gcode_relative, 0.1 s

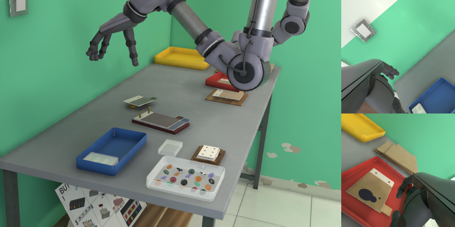R 317 -657 58, 0 -1 -100, -2 -100 1, 15, tips 16 25 109, 23 67 110, 5 43 74, -11 40 66, -27 37 59. L 415 289 318, 0 0 -100, -100 0 0, 96, tips 15 12 123, 26 -105 124, 5 -106 125, -16 -106 122, -40 -102 103. Base. Camera -220 1347 626, 37 -86 -35, -90 -42 6

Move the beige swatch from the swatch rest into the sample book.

T1 G91 G1 X-4.0 Y7.8 Z3.3 A0.3 B-0.3 C6.9 S15.2
